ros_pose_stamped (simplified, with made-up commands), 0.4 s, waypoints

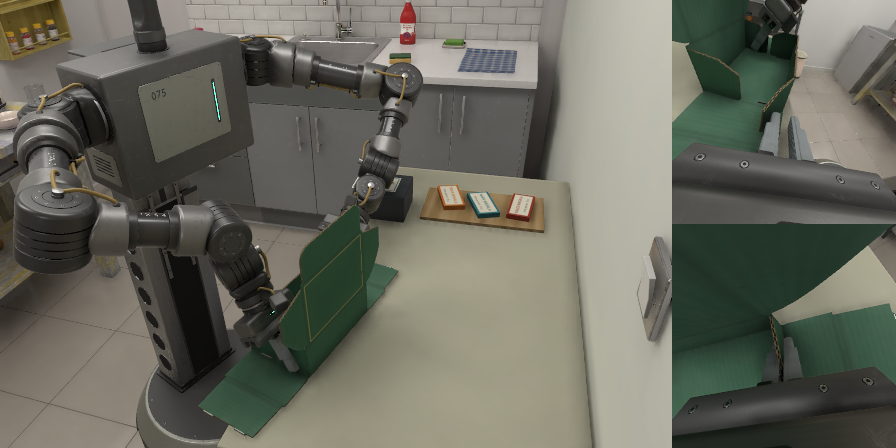R 597 -204 21, 49 4 -87, 7 -100 0, 2. L 470 35 32, 11 -91 -41, -99 -12 0, 13. Base. Camera 1109 -656 734, -55 64 -53, 77 63 -5
right_pose: {position: {x: 0.5968, y: -0.2035, z: 0.0215}, orientation: {x: -0.966, y: -0.035, z: -0.257, w: 0.011}}
right_gripper: {position: 0.0024}
left_pose: {position: {x: 0.4698, y: 0.0354, z: 0.0317}, orientation: {x: 0.626, y: -0.558, z: 0.409, w: 0.360}}
left_gripper: {position: 0.0131}
base: {forward: 0.0000, left: 0.0000, turn_left: 0.000}

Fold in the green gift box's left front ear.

right_pose: {position: {x: 0.5974, y: -0.2028, z: 0.0159}, orientation: {x: -0.963, y: -0.039, z: -0.267, w: 0.010}}
right_gripper: {position: 0.0002}
left_pose: {position: {x: 0.5226, y: 0.0070, z: 0.0318}, orientation: {x: 0.602, y: -0.583, z: 0.394, w: 0.378}}
left_gripper: {position: 0.0135}
base: {forward: 0.0000, left: 0.0000, turn_left: -0.001}
